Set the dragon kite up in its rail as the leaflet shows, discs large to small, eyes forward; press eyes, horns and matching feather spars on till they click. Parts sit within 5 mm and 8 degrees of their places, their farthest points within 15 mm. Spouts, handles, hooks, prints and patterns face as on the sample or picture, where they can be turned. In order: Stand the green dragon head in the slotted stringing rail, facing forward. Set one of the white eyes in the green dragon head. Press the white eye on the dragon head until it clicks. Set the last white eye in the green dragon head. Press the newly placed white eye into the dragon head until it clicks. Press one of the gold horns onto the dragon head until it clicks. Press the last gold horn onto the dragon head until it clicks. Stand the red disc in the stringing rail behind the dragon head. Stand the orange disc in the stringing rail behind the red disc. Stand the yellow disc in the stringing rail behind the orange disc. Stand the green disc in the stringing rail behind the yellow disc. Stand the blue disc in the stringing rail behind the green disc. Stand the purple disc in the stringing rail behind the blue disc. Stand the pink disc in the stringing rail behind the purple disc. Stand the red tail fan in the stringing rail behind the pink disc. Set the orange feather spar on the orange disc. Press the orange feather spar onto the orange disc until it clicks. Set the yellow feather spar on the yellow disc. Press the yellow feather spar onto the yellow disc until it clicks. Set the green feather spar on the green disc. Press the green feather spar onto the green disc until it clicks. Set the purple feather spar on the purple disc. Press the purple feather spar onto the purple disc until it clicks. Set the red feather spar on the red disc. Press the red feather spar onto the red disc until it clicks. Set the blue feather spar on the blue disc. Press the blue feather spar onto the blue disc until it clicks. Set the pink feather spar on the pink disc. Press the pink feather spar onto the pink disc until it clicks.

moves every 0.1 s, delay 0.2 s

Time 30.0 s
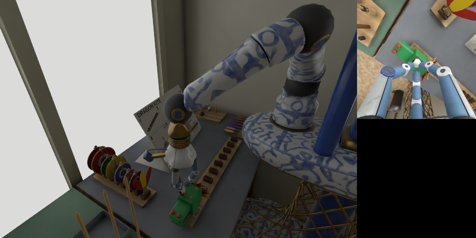C528 R500614357501600500536500593010t500487647i511507647m489507647e569510363

R500506500t500505500i495497500m505497500
R500508500t500505500i495497500m504497500
R501509500t500512494i484491490m516491490
R502511501t500509496i489493493m512493493
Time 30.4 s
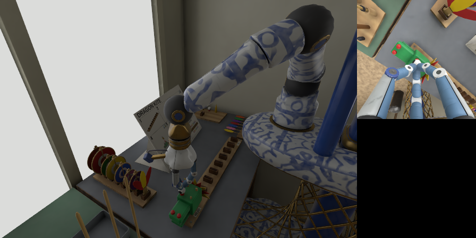C528 R500616357500600500536500593000t500492647i507504648m493504648e569510363

R502515501t500505498i493496496m508496496
R502520500t500507496i490495494m510495494
R503524500t500506497
R498501499500500500500
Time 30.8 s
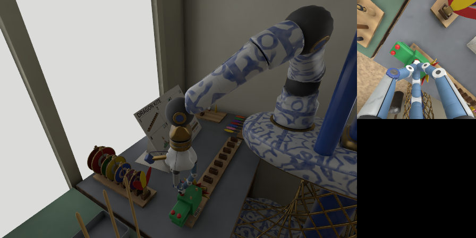C528 R500617357499600499537501593000t500494647i507504648m493504648e569511363

R498502499
hold
R499503500
hold
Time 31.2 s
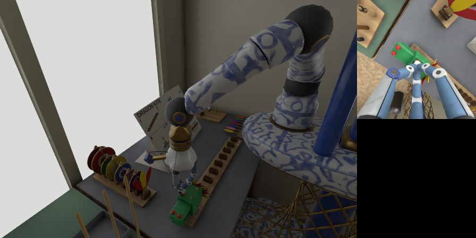C528 R500617357499600499537501593000t500494647i506504647m493505648e569510363

hold
R499502500
R500501500
R500500500i491495495
Rt500505497
R500498500t500500498i497499497m504497496
R500496499t500490499i507504499m494503498
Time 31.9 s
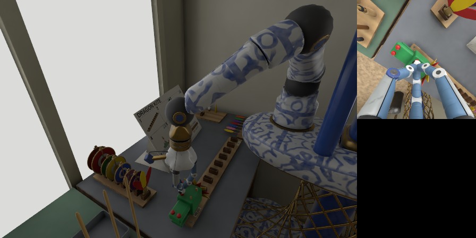C528 R500617357499600500537501593000t500494647i506504647m493504648e569510363

R500493500t500484500i514508500m487507499
R500490500500499499500t500485501i513508501
R501490500m491506501
R501491500
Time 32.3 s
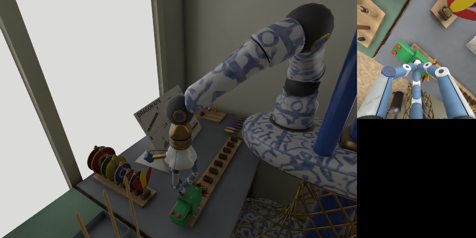C528 R500615357499600499537501593011t500485646i511507646m489506646e569509364

R500494500
Rt500501500i500500499m499500500
Rt500501500
hold
